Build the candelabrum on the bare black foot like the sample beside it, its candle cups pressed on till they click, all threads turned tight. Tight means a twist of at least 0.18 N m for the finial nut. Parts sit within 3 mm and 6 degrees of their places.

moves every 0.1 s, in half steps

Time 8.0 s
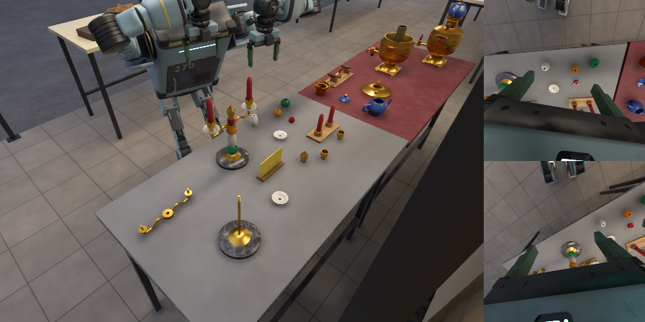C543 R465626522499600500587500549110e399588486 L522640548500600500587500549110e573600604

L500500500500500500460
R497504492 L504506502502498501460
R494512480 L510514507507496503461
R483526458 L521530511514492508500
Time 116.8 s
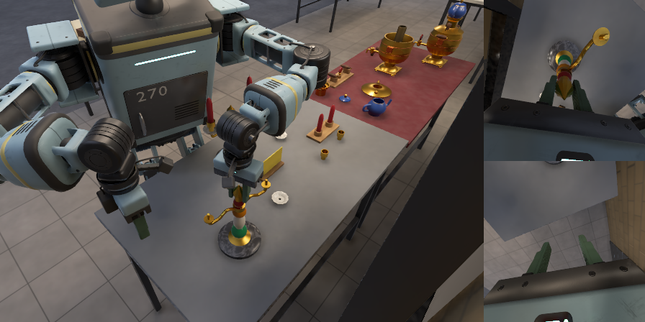C543 R448636343500600499563499422054e372596354 L499653377500600500412500547029e547592438

hold
L500502500502502501500
hold
hold
L500502500500456500510
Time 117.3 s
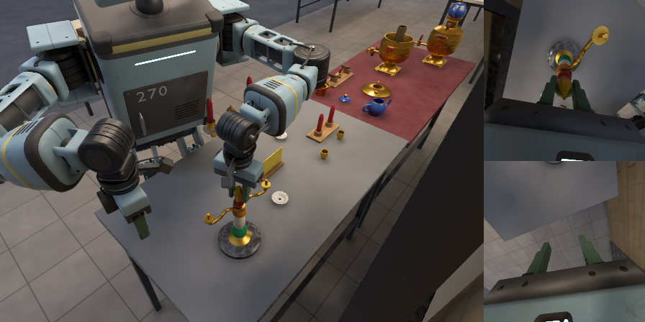C543 R448636343500600499563499422054e372596354 L499653377500600500410500544029e547592438

L500502500500408500509
L500500500500388500500e502498501
L500498500500388500500
L500498500500388500500e502494501
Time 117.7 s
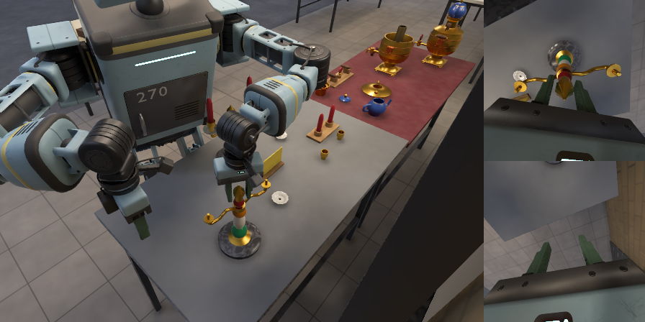C543 R448636343500600499563499422054e372596354 L499653377499600500406500466039e547592438

L500498500499388502500
L500500500498388499500
L500500500500386500500e498496499
L500498500500386500500
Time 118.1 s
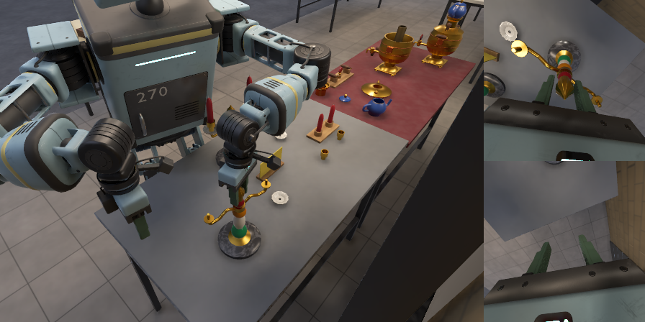C543 R448636343500600499563499422054e372596354 L499653377499600499463499407038e547592438

L501498498500388500500
L500502500500388500500e498498499
L500500500500402500481
L500498500500480500500
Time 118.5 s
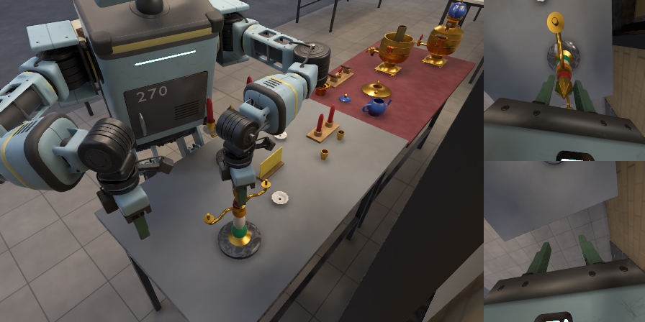C543 R448636343500600499563499422054e372596354 L499653377500600500532500405030e547591438

L499502502500562500500
L500504500500604500500e502500501
L498504499500610500500
L498504499500598500500
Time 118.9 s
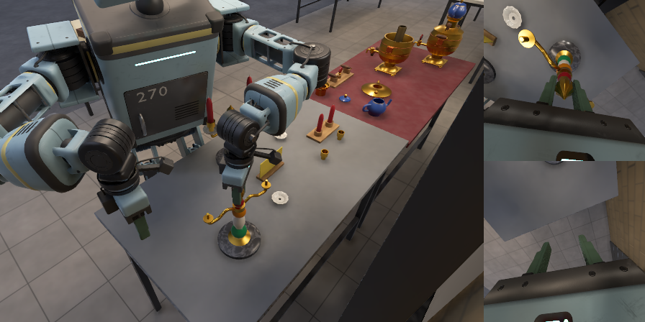C543 R448636343500600499563499422054e372596354 L499653377499600500465500406030e547591438

L500506500498580499500
L500504500498548499500
hold
L499504502
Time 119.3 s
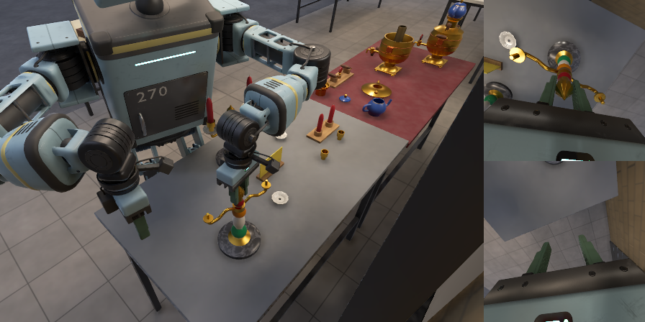C543 R448636343500600499563499422054e372596354 L499653377500600499442499419029e547592438

hold
R498500499 L499504502500506500520
R490500493
R476500485 L499502502
R455500474 L500486500
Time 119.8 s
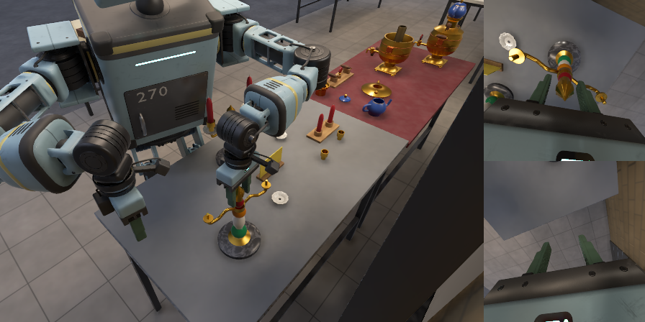C543 R445636341500600499563499422054e370596354 L499654377500600500440499420049e547592438

R435500463 L500468500500500500528e501478503
R425500456 L499448506e504466506
R427500457 L498438519e510464511
R446502468 L498462549500502500500e527478527
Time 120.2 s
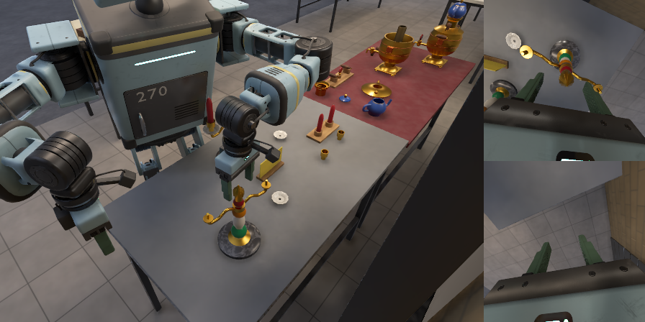C543 R431636333500600499563499422054e358596357 L499644379500600499440499420077e548586439

R468500479 L500496581500504500500e542496544
R486498492 L503518597502506501500e547506553
L505530598502506501500e546512555
L516544590502506501500
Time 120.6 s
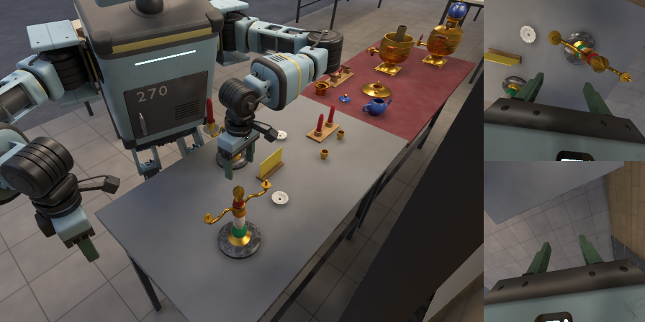C543 R426636330500600499563499422054e355596358 L500646398500600499437499423077e557587449

L529554578502506501500
L545564563502506501500
L554572547500506500500
L563574532500506500500
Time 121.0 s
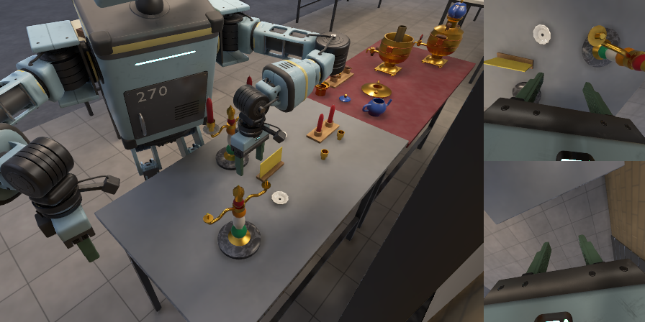C543 R426636330500600499563499422054e355596358 L508659411500600499433499425077e566594463

L565576522500506500500
L568576514500506500500e517526547
L569576512500506500500
L568572510500504500500
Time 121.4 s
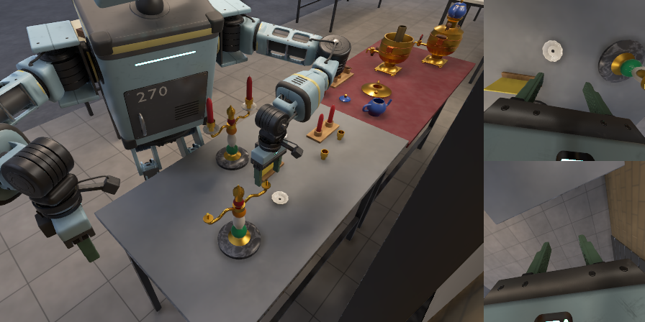C543 R426636330500600499563499422054e355596358 L523675415499600499430499429077e570600473

L561566511500504500500
L545550507
L529532504501502498500
L513514501
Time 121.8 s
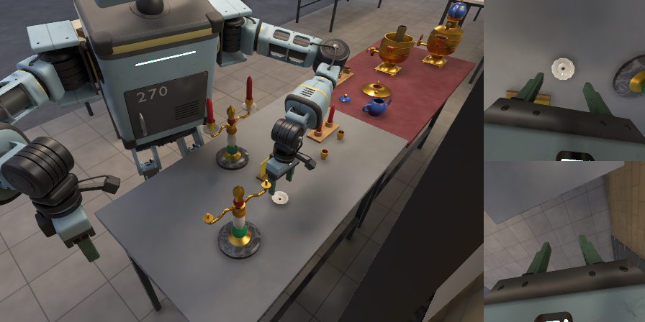C543 R426636330500600499563499422054e355596358 L533686416499600500429499430077e571605478

L504504502
L500500500
hold
hold
L500510500
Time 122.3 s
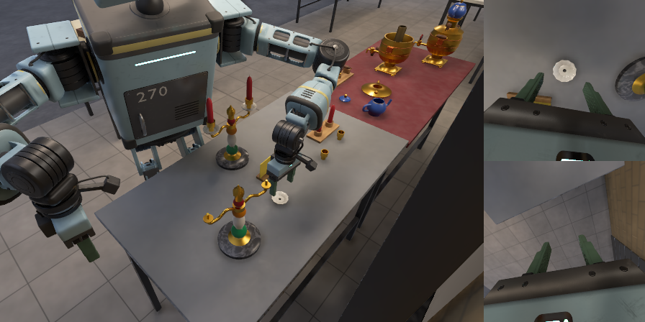C543 R426636330500600499563499422054e355596358 L533687416500600500428500430077e571605478

L500522500
L500538500
L501546498
L501546498
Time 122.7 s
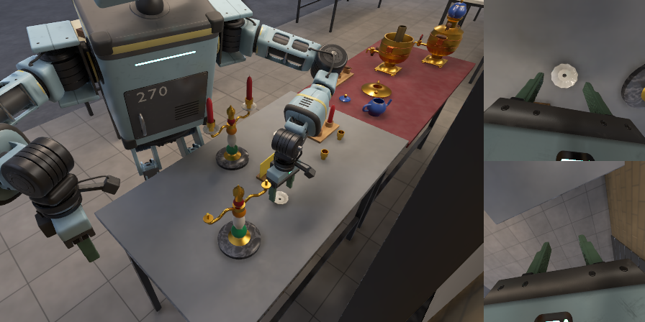C543 R426636330500600499563499422054e355596358 L533695416499600500429500430077e570609477

L501540498e494514489
L500534500
L499526502
L500514500
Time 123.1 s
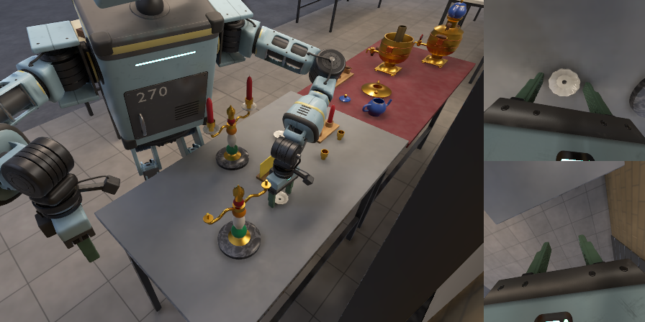C543 R426636330500600499563499422054e355596358 L533702416499600500429500430077e569612475

hold
hold
L500500500500500500473
hold
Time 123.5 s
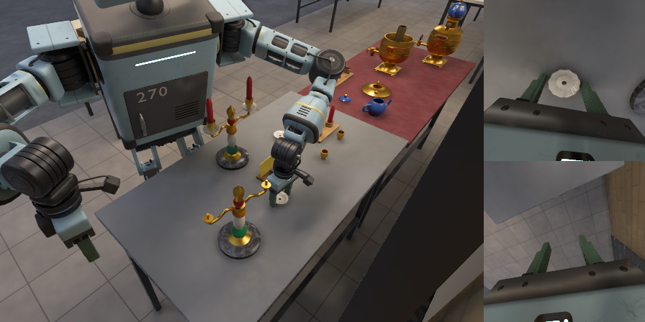C543 R426636330500600499563499422054e355596358 L533702416499600500429500430060e569612475

hold
hold
L500496500
L500484500500500500493
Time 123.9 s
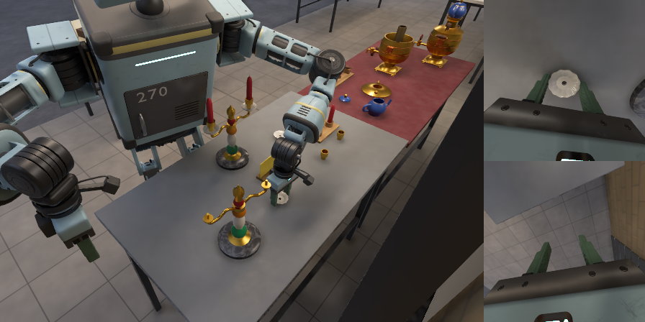C543 R426636330500600499563499422054e355596358 L533702416499600500429500430056e569612475

L496468498500500500504
L488452497
L474440495
L452432490
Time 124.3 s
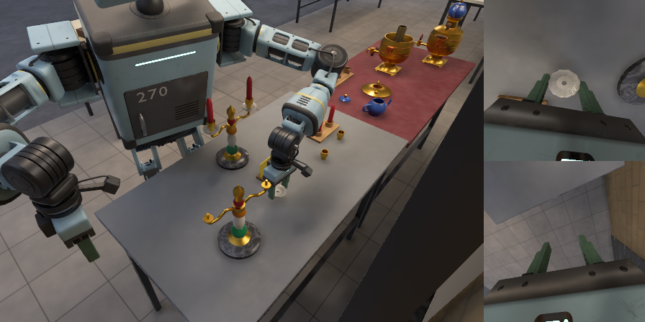C543 R426636330500600499563499422054e355596358 L530691415500600500429500430056e570608476

L430432485
L420432483e485474450
L418432484e481472444
L417430481e477472442
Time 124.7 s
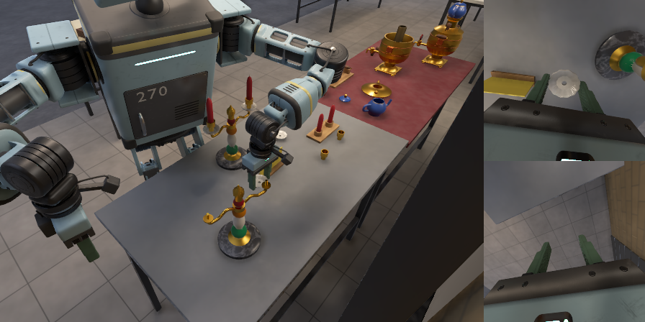C543 R426636330500600499563499422054e355596358 L513676412500600500428500430056e567603466

L417434481e473476438
L421432472e464472432
L422438464
L428440449
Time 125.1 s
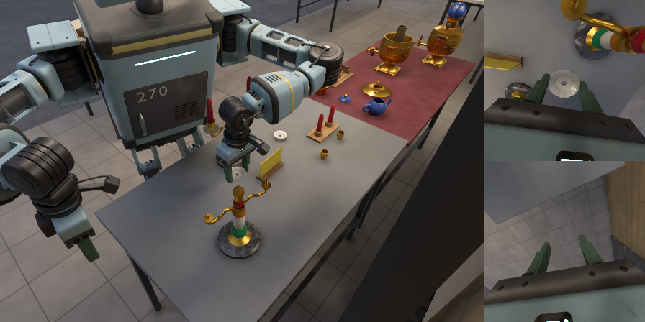C543 R426636330500600499563499422054e355596358 L495662406500600500428500430056e559597452

L433446438
L441452426
L448458414
L457466407e434480441
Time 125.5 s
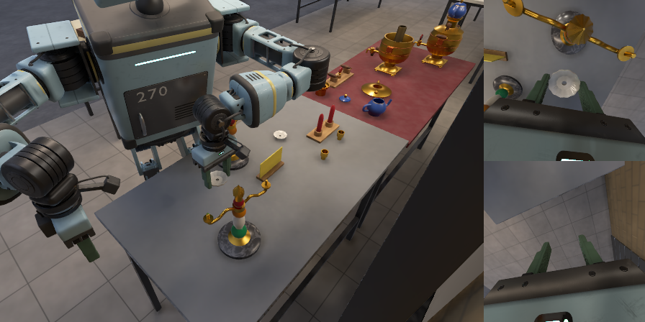C543 R426636330500600499563499422054e355596358 L483652389500600501428500430056e546593437

L464472403e432482446
L468476403e429488452
L470478408496500498500e429490458
L478484431
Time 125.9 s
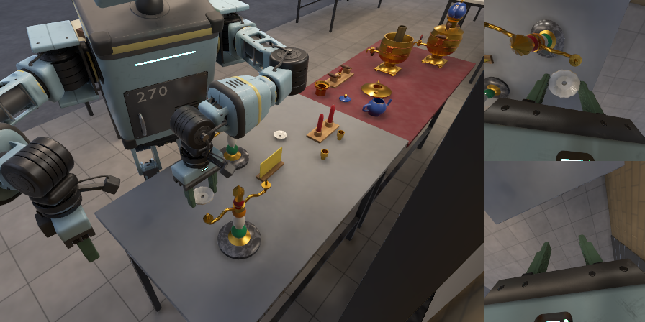C543 R426636330500600499563499422054e355596358 L475647370500600501428500430056e531590427

L486490457
R500500500 L496496479
hold
L501500498
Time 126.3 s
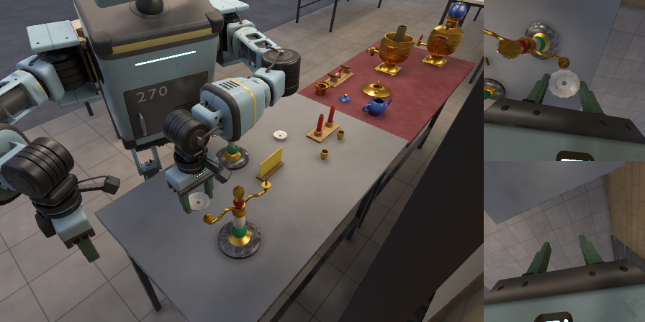C543 R426636330500600499563499422054e355596358 L474646366500600500428500430056e526589424

hold
hold
hold
L508504497
L517510492
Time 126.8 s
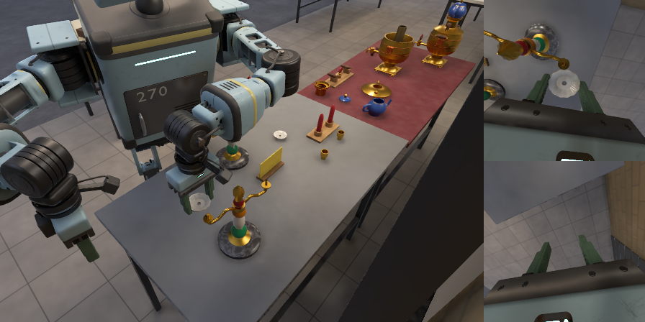C543 R426636330500600499563499422054e355596358 L475646365500600500428500430056e526590424

L525514487502500501500
L527516483
L518518488
L509518495
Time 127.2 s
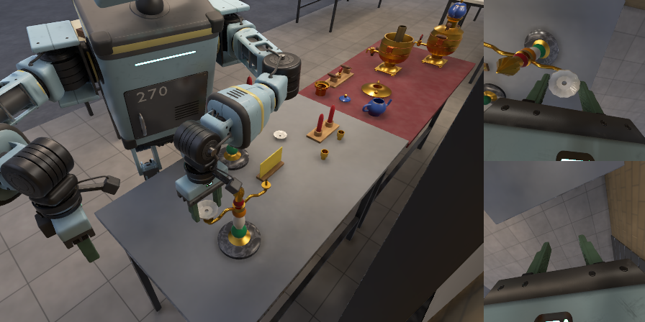C543 R426636330500600499563499422054e355596358 L480650363499600501428500430056e526592424

L503516499
L500514500
hold
L500502500
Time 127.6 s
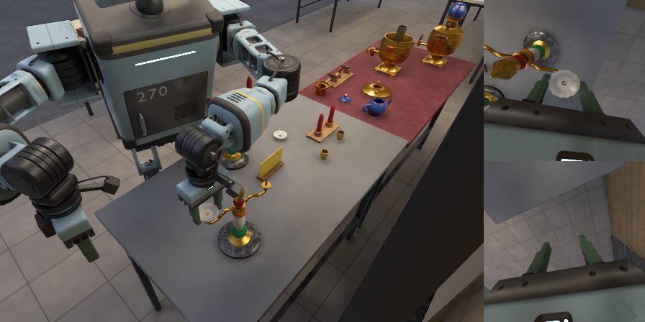C543 R426636330500600499563499422054e355596358 L480652363500600501428500430056e526593424

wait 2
L500506500
L500514500
L500518500
L500514500
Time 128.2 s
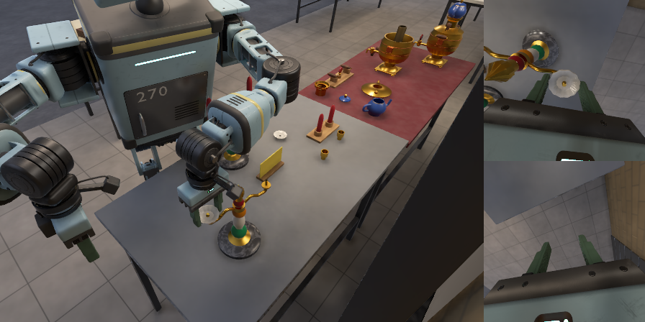C543 R426636330500600499563499422054e355596358 L480655363500600501428500430056e526595424

L500508500
hold
hold
L500502500500500500521
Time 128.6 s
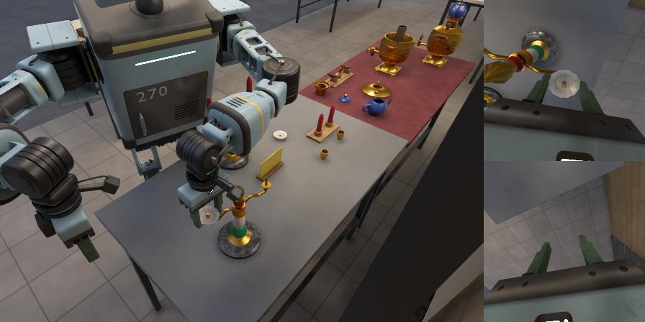C543 R426636330500600499563499422054e355596358 L480655362500600500428500430057e526595424

hold
hold
hold
L500492500
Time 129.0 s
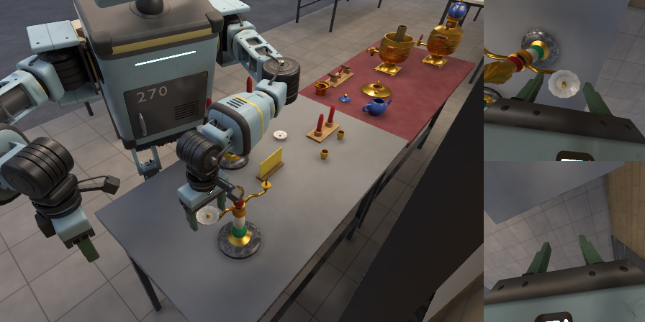C543 R426636330500600499563499422054e355596358 L480656363500600500428500430077e526595424

L500476500
L507456514501500503500e518470508
L516440539
L527440564503500503500
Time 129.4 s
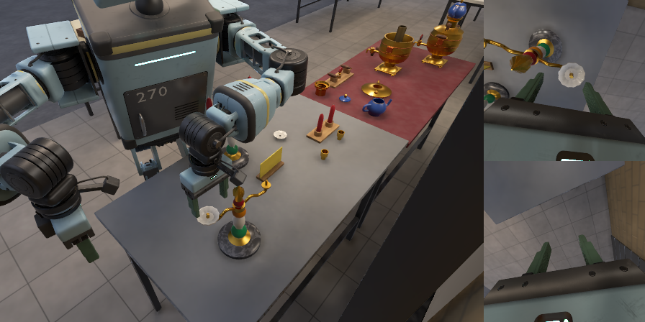C543 R426636330500600499563499422054e355596358 L482645368498600501428499430077e530590426

L536448583
L543458593505498504500
L545464596
L550476596506500502500e573488569
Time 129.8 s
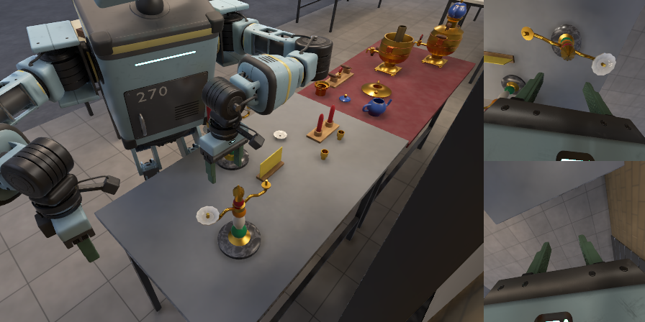C543 R426636330500600499563499422054e355596358 L492637387496600502429499430077e547586438

L557490595506502502500e571492577
L563504591507500505500e567504582
L568518589507500505500e566516590
L571530583505500504500e558522593
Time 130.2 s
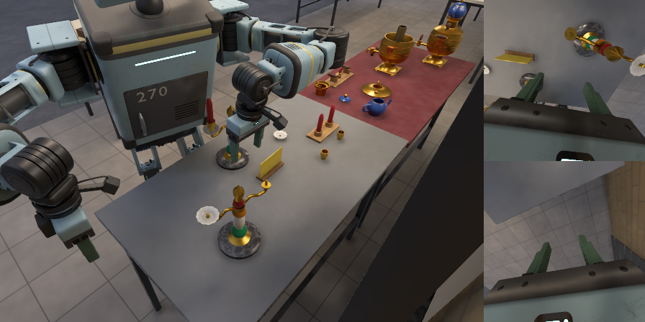C543 R426636330500600499563499422054e355596358 L506639406494600506429499430077e562587456

L574540576505500504500e550526596
L574544571e541526596
L574548571506500502500e535524596
L573548569506500502500
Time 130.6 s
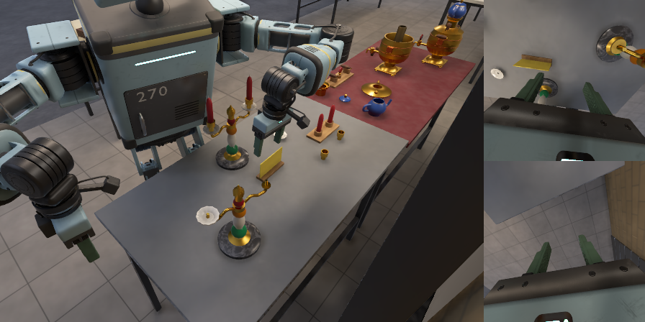C543 R426636330500600499563499422054e355596358 L522648422491599509429500430077e572592477

L573548567503500503500
L573546569503500503500
L574548571504500502500
L572548571504500502500
